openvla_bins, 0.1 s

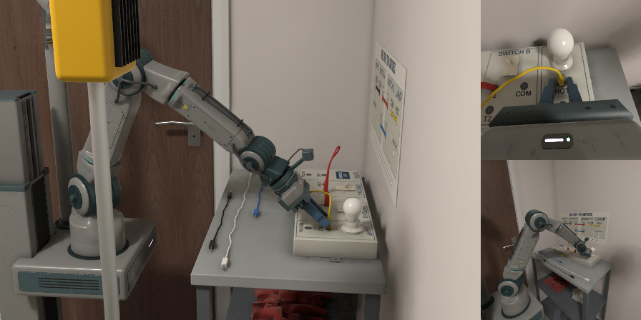R 199 141 1449, 71 69 13, -10 29 -95, 24. Base. Camera 1482, 0 -96 -29

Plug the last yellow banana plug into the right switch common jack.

124 124 127 128 129 130 55 128 128 128
